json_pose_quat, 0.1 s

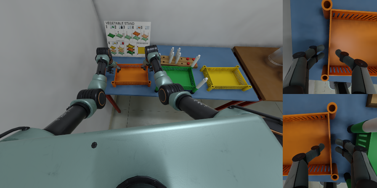R 672 -124 85, 23 0 -97, -10 -100 -2, 28, tips 0 -23 145, 12 22 146, -12 22 147. L 679 162 84, 21 -4 -98, -10 -99 2, 28, tips 0 23 145, 12 -22 147, -12 -22 147. Base. Camera 117 -6 725, 45 -5 -89, -11 -99 0
{"right": {"position": [0.672, -0.124, 0.085], "rotation": [0.003, -0.992, 0.049, -0.115], "gripper": 0.028, "thumb": [0.000, -0.023, 0.145], "index": [0.012, 0.022, 0.146], "middle": [-0.012, 0.022, 0.147]}, "left": {"position": [0.679, 0.162, 0.084], "rotation": [0.014, 0.993, -0.049, 0.104], "gripper": 0.028, "thumb": [0.000, 0.023, 0.145], "index": [0.012, -0.022, 0.147], "middle": [-0.012, -0.022, 0.147]}, "base": [0.000, 0.000, 0.000]}

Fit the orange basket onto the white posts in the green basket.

{"right": {"position": [0.672, -0.124, 0.063], "rotation": [0.003, -0.992, 0.049, -0.119], "gripper": 0.022, "thumb": [0.000, -0.019, 0.145], "index": [0.012, 0.018, 0.146], "middle": [-0.012, 0.017, 0.147]}, "left": {"position": [0.681, 0.161, 0.063], "rotation": [0.014, 0.993, -0.050, 0.103], "gripper": 0.023, "thumb": [0.000, 0.019, 0.145], "index": [0.012, -0.018, 0.147], "middle": [-0.012, -0.017, 0.147]}}
